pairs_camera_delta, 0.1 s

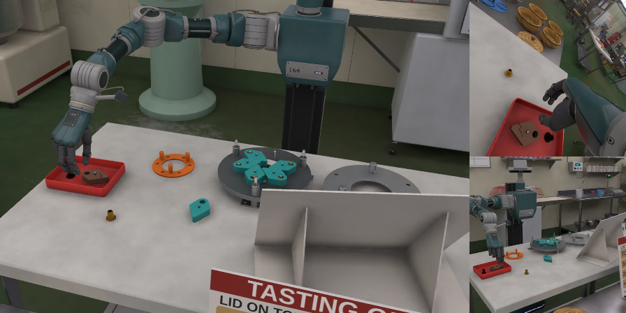R -388 21 1164, -3 85 53, -37 48 -79, 27, tips 15 26 124, 23 68 125, 6 68 125, -10 40 64, -22 40 58. Base. Camera 718, 2 -85 -52

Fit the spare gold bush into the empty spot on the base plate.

position x=+33 y=+26 z=-30 rotation rx=+0.0 ry=+2.9 rz=+1.8 grip=+1 thumb thumb_x=+0 thumb_y=+1 thumb_z=+0 index index_x=+0 index_y=+0 index_z=+0 middle middle_x=+0 middle_y=+0 middle_z=+0 ring ring_x=+0 ring_y=+0 ring_z=+1 little little_x=+1 little_y=+0 little_z=+2 | base forward=+0 left=+0 turn_left=+0.0
